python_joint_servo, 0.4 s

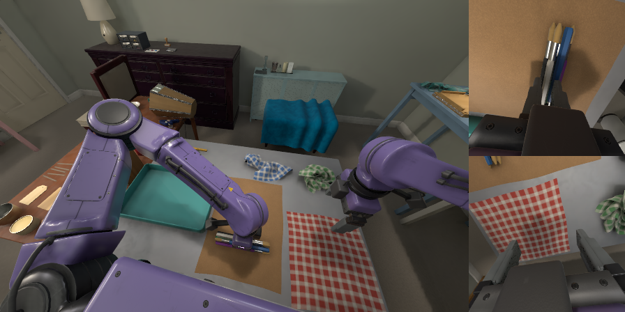R joints 131 66 65 133 -35 -107 8, 360 -211 172, 0 0 -100, 100 0 0, 94. L joints 110 21 68 135 -64 -79 44, 264 24 40, 0 0 -100, -100 -4 0, 19. Torso joints 637. Base. Camera 127 18 591, 64 15 -75, 23 -97 0
right.servo_j([2.284, 1.145, 1.137, 2.324, -0.613, -1.876, 0.139])
right.gripper.move(0.094)
left.servo_j([1.920, 0.366, 1.189, 2.348, -1.111, -1.384, 0.771])
left.gripper.move(0.019)
torso.move(0.637)
base.move(0.000, 0.000, 0.000)

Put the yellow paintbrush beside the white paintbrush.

right.servo_j([2.286, 1.144, 1.138, 2.324, -0.610, -1.877, 0.140])
left.servo_j([2.023, 0.452, 1.289, 2.361, -0.903, -1.473, 0.709])
left.gripper.move(0.021)
